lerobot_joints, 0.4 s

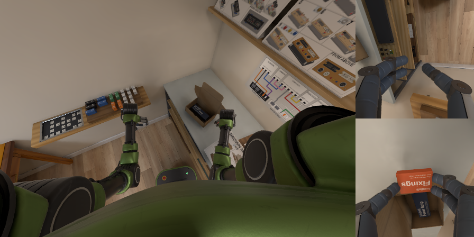R joints 25 -8 105 -23 -62 -131, 441 -416 158, 14 5 -99, -40 92 -1, 51, tips 0 -33 145, 12 35 146, -12 34 146. L joints -5 6 97 -19 -101 -86, 515 170 188, 8 -37 -93, -2 93 -37, 23, tips 0 21 146, 12 -19 147, -12 -20 147. Torso joints 789. Base. Camera 96 -12 995, 46 -8 -88, -18 -98 0
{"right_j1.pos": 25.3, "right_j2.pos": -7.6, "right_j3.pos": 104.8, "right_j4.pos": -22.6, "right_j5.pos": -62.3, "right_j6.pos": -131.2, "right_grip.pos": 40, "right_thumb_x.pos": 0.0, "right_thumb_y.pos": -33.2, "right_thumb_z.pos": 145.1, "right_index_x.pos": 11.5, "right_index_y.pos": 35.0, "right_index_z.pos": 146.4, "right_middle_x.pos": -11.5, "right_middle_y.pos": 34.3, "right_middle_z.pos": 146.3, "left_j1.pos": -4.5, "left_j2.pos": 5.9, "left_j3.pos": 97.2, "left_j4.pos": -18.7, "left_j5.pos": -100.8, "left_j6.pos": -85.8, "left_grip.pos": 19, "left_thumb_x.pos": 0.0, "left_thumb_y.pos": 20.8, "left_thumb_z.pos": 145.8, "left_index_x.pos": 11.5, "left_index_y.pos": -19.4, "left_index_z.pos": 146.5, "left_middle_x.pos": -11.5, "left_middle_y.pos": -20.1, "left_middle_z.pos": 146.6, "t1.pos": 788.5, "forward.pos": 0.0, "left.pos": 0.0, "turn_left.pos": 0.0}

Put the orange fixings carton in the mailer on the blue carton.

{"right_j1.pos": 11.7, "right_j2.pos": 4.5, "right_j3.pos": 84.8, "right_j4.pos": -28.1, "right_j5.pos": -57.8, "right_j6.pos": -119.9, "right_grip.pos": 29, "right_thumb_x.pos": 0.0, "right_thumb_y.pos": -20.7, "right_thumb_z.pos": 142.8, "right_index_x.pos": 11.5, "right_index_y.pos": 24.7, "right_index_z.pos": 145.0, "right_middle_x.pos": -11.5, "right_middle_y.pos": 22.2, "right_middle_z.pos": 144.2, "left_j1.pos": -4.5, "left_j2.pos": 5.9, "left_j3.pos": 97.2, "left_j4.pos": -18.7, "left_j5.pos": -100.8, "left_j6.pos": -85.8, "left_grip.pos": 19, "left_thumb_x.pos": 0.0, "left_thumb_y.pos": 20.8, "left_thumb_z.pos": 145.9, "left_index_x.pos": 11.5, "left_index_y.pos": -19.8, "left_index_z.pos": 146.6, "left_middle_x.pos": -11.5, "left_middle_y.pos": -20.5, "left_middle_z.pos": 146.5, "t1.pos": 788.6, "forward.pos": 0.1, "left.pos": 0.1, "turn_left.pos": 0.0}
